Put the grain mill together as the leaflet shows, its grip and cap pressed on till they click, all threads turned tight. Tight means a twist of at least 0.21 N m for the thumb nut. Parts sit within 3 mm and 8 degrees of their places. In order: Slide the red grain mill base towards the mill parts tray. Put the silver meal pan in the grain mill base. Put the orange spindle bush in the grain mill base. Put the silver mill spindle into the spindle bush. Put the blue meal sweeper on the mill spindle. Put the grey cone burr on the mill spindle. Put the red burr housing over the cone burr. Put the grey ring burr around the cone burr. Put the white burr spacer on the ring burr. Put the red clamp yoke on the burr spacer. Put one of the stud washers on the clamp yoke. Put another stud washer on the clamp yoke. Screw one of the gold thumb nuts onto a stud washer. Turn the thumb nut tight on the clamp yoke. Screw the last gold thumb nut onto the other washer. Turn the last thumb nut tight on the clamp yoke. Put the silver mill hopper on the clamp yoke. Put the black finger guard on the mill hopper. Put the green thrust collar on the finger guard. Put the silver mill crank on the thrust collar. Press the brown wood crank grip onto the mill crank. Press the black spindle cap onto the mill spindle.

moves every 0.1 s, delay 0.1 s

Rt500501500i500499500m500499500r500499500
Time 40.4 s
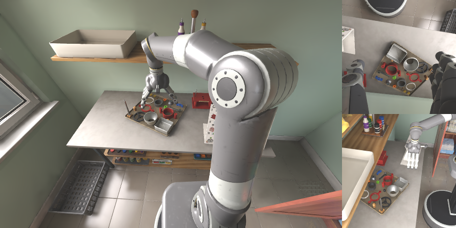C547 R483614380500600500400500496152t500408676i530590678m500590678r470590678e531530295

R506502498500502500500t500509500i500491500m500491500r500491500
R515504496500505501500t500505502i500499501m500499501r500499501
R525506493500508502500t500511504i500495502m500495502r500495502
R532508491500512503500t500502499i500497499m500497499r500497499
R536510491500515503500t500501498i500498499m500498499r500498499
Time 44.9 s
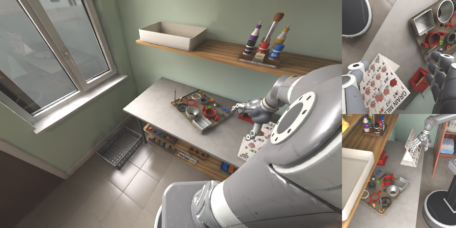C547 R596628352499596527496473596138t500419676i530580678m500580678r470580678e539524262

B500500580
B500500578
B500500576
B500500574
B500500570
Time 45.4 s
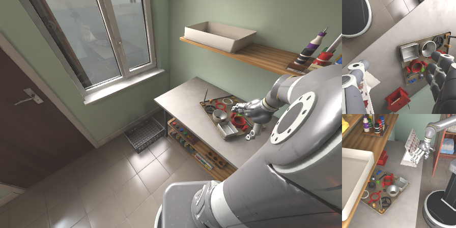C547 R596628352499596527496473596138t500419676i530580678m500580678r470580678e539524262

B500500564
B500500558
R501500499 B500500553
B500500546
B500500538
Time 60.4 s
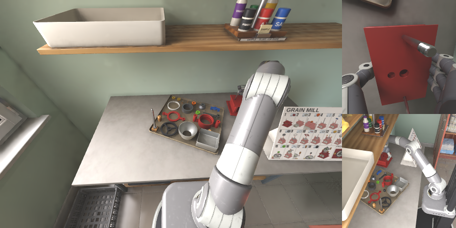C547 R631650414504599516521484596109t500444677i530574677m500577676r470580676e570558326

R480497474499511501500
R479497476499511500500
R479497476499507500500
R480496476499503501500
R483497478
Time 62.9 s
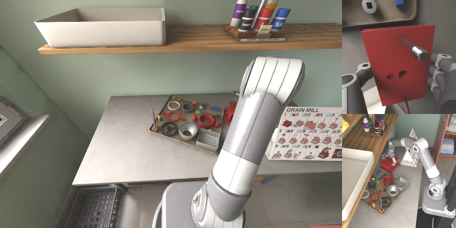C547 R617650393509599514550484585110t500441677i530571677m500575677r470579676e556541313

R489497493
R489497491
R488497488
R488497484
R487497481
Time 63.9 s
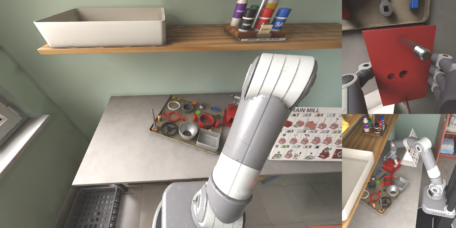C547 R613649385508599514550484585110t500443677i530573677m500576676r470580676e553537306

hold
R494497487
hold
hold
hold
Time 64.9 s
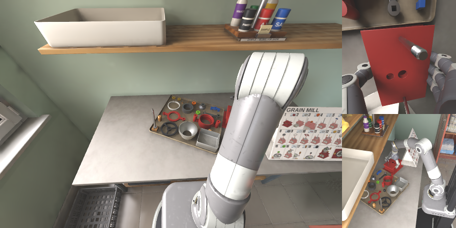C547 R611649383508599514550484585110t500440677i530570677m500574677r470578676e548535306

Re486503508
Re486503508
Re486504509
Rt500519500m500480502r500476503e485505510
Re485506510
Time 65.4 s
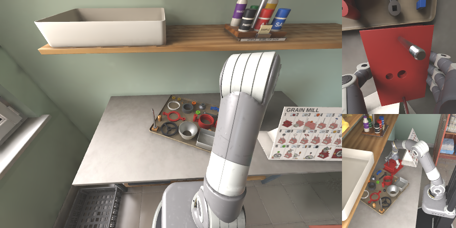C547 R611649382509599514550484585111t500439677i530569678m500573677r470576676e541537311

Re485507511
Rt500521499i500485501r500478502e485508512
Re484509512
Re484510513
Re484511514
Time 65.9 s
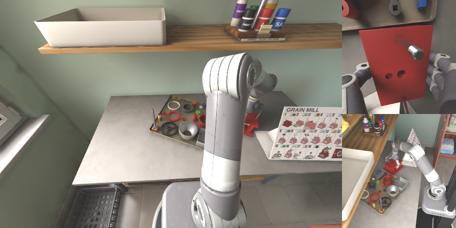C547 R611649382509599514551484585111t500437677i530568678m500572677r470576677e534541317

Re484512515
Re484514516
Rt500521499i500487501m500483501r500479502e484515516
R499498499e486514514
R498498495e491507506
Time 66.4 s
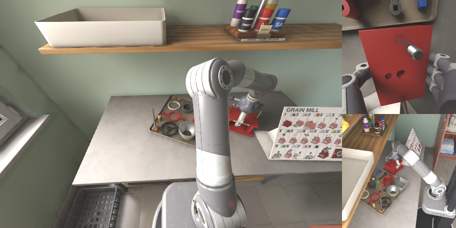C547 R611649382509599514551484585111t500437676i530567678m500571677r470575677e525548324

R497497491e495500498
R496497485499500501500t500522500e496495494
R495497479t500520500i500483501m500480502r500476502
R493497473499500500500
R491497468499500500500
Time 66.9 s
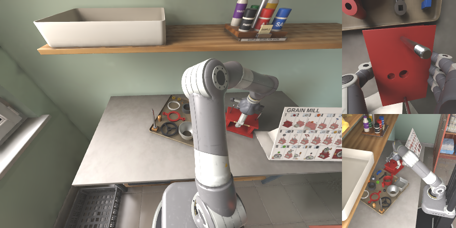C547 R609649378508599514550484585110t500443677i530573677m500577676r470580675e522548323

R488497462
R487498461
R486498460e489488478
R486498461
R486498461
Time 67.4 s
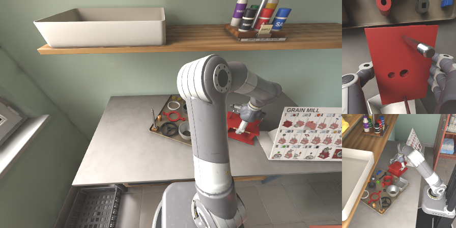C547 R605649364508599514549484586110t500445677i530575677m500577676r470580675e518541314

R486498463
R486498461i500477502
R486498461
R487498461e488493477
R488498461e485496480
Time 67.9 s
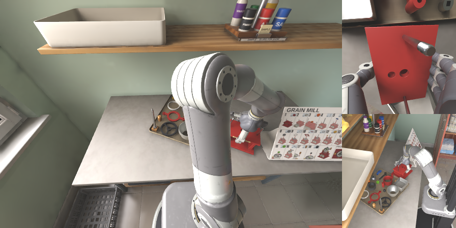C547 R599649349508599514549483586110t500444677i530575677m500577676r470580675e515535301

R488498461
R489499459
R489499460
R489500460
R488500462
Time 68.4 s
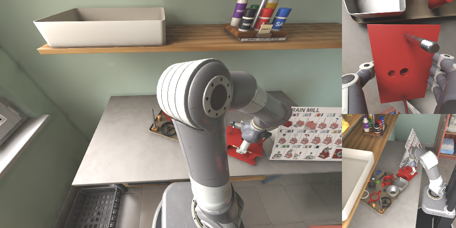C547 R595649334509599514549483585110t500445677i530577677m500578676r470580675e508533292

R488499465
R489499467
R491499469
R492499475
R493499479
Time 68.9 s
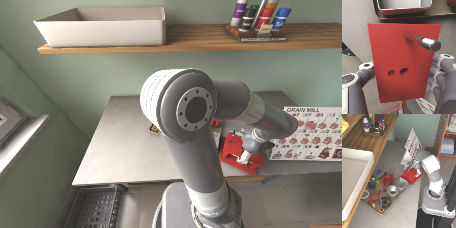C547 R591649322508599514549484586110t500445677i530577677m500578676r470579676e501535287

R496499486
R498499493
R500498498
R501497500
R501497499
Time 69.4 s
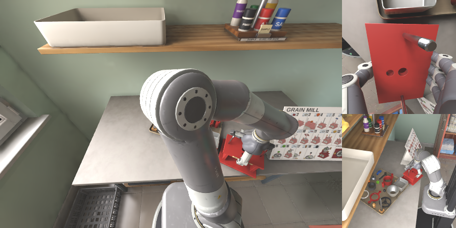C547 R591649322508599513549485586110t500441677i530573677m500574677r470575676e501535288

R500498498t500519499i500482501m500480501r500479502
hold
Rt500521499i500484501m500483501r500481502
R500498497
R500498494500499500500
R500498490500498500500
R499498486500497500500
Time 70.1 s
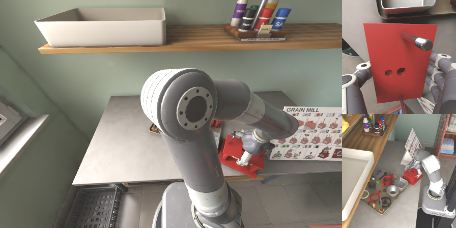C547 R591649322508599513549485586111t500438676i530571678m500572677r470573677e502535288

R499498482500496500500t500519500i500480501m500479502r500478502
R499498481500496500500
R500497484500497500500
R502497493
R503497501
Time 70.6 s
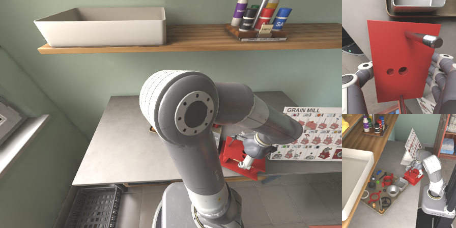C547 R591649318507599513544485589110t500442677i530575677m500575677r470576677e501534286

R503497502
Ri500482501m500482501r500481501
Ri500484501m500484501r500484501
hold
Rt500518500i500488502m500485501r500487502
Rt500511502i500498501m500491502r500498501
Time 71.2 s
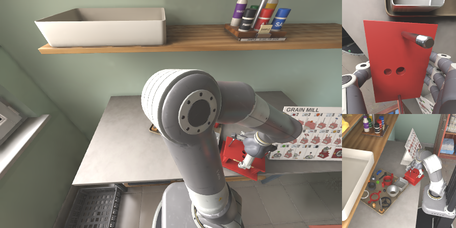C547 R591649319507599513544485589111t500436677i530570678m500570678r470571677e502534287

Rt500496504i500518499m500503503r500518499
Rt500480502i500538491m500513502r500537491
Rt500476500i500543485m500514501r500547482
Rt500481498i500531485m500512499r500532485
R500500500i500517489m500509498r500517489
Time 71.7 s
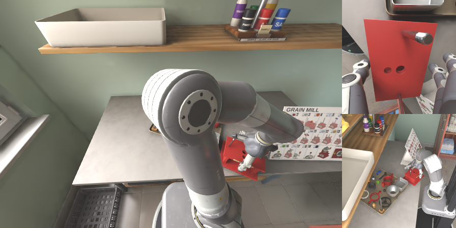C547 R592648319507599513544485588144t500417679i530609669m500584680r470611667e502534287

Rt500492497i500511492r500509493
Rt500495498i500508494
Ri500505496
R500500501
R500500502 B498500500
R500500503 B497500500
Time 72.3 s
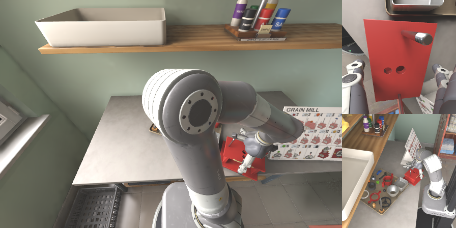C547 R592648319507599513544485589152t500408676i530625657m500590678r470625657e503534287

R500499503 B496500500
R500500505 B495500500
R500500506 B494500500
R500500507 B493500500
R499500508 B492500500
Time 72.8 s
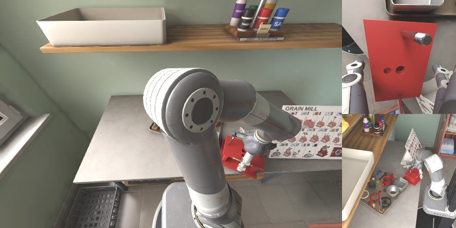C547 R592648322507599513544485589152t500408676i530625657m500590678r470625657e503534287

R499500509 B491500500
R500499510 B490500500
R500499511 B489500500
R500500511 B488500500
R500500512 B488500500
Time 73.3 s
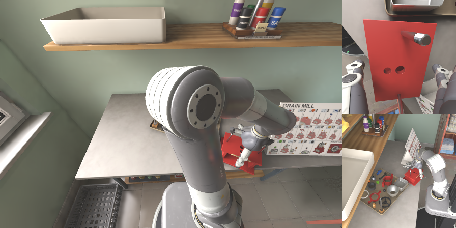C547 R591648327507599513544485588152t500408676i530625657m500590678r470625657e504534289

R500500513 B487500500
R499500514 B486500500
R499500514 B486500500
R500500514 B485500500
R500500515 B485500500
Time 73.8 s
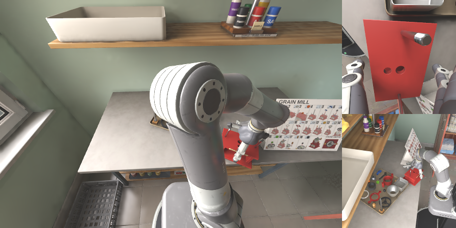C547 R591648334507599513544485589152t500408676i530625657m500590678r470625657e506534291

R499499515e505499502 B484500500
R499500516 B484500500
R499500516 B484500500
R499500516 B484500500
R499499517 B483500500
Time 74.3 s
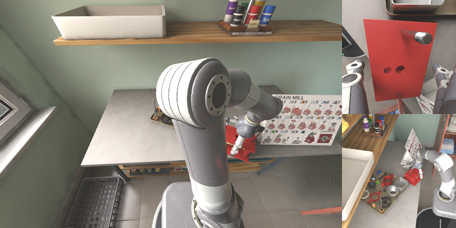C547 R591648343507599513544485588152t500408676i530625657m500590678r470625657e508534294

R500499516 B483500500
R500500516 B483500500
R499500517 B484500500
R499500517 B484500500
R500500516 B484500500
